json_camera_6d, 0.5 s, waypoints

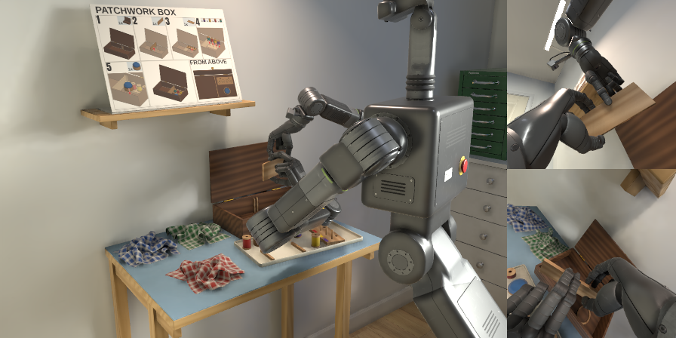R 89 -31 1497, 2 97 25, -83 -12 55, 23, tips 15 28 125, 24 66 125, 6 66 125, -10 40 66, -21 39 59. L 65 -2 1456, -83 -13 55, 2 97 26, 51, tips 16 -13 125, 24 -78 126, 6 -79 125, -10 -43 56, -22 -42 51. Base. Camera 604, -2 -97 -26
{"right": {"position": [0.089, -0.031, 1.497], "rotation": [-0.561, 0.214, -0.800, -0.828, -0.124, 0.547], "gripper": 0.023, "thumb": [0.015, 0.028, 0.125], "index": [0.024, 0.066, 0.125], "middle": [0.006, 0.066, 0.125], "ring": [-0.010, 0.040, 0.066], "little": [-0.021, 0.039, 0.059]}, "left": {"position": [0.065, -0.002, 1.456], "rotation": [0.563, -0.223, 0.796, 0.021, 0.966, 0.257], "gripper": 0.051, "thumb": [0.016, -0.013, 0.125], "index": [0.024, -0.078, 0.126], "middle": [0.006, -0.079, 0.125], "ring": [-0.010, -0.043, 0.056], "little": [-0.022, -0.042, 0.051]}, "base": [0.000, 0.000, 0.000]}

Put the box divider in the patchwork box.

{"right": {"position": [0.089, -0.031, 1.497], "rotation": [-0.561, 0.214, -0.800, -0.828, -0.125, 0.547], "gripper": 0.003, "thumb": [0.015, 0.039, 0.125], "index": [0.024, 0.056, 0.125], "middle": [0.006, 0.056, 0.125], "ring": [-0.010, 0.040, 0.066], "little": [-0.021, 0.039, 0.059]}, "left": {"position": [0.065, -0.002, 1.456], "rotation": [0.563, -0.224, 0.796, 0.021, 0.966, 0.257], "gripper": 0.036, "thumb": [0.017, -0.032, 0.122], "index": [0.022, -0.069, 0.124], "middle": [0.006, -0.070, 0.123], "ring": [-0.010, -0.043, 0.056], "little": [-0.022, -0.042, 0.051]}, "base": [0.000, 0.000, 0.000]}
